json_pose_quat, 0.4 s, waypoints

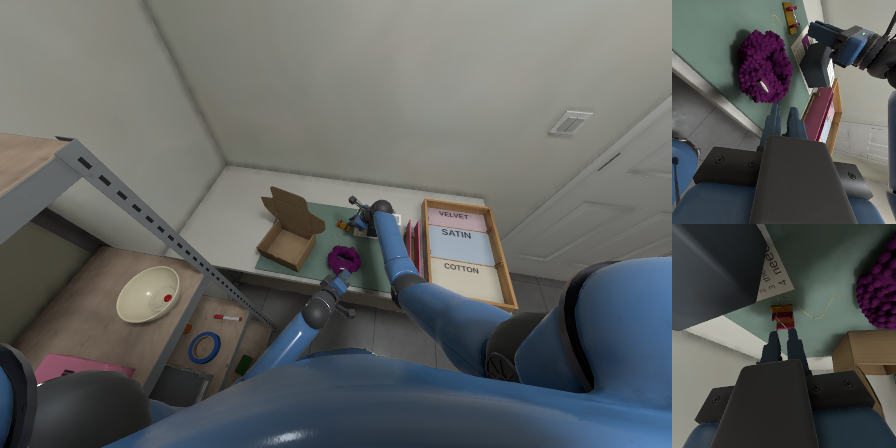R 666 -148 86, 41 37 -84, -82 55 -16, 14. L 411 -76 123, 69 -47 -55, 14 -66 74, 13. Base. Head -7 55. Camera 101 -9 896, 57 -7 -82, -12 -99 0
{"right": {"position": [0.666, -0.148, 0.086], "rotation": [0.280, -0.471, 0.834, 0.063], "gripper": 0.014}, "left": {"position": [0.411, -0.076, 0.123], "rotation": [0.355, 0.854, 0.215, 0.313], "gripper": 0.013}, "base": [0.000, 0.000, 0.000], "head": [-0.121, 0.959]}

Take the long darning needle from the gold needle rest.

{"right": {"position": [0.701, -0.114, 0.047]}, "left": {"position": [0.412, -0.076, 0.123]}, "head": [-0.120, 0.959]}
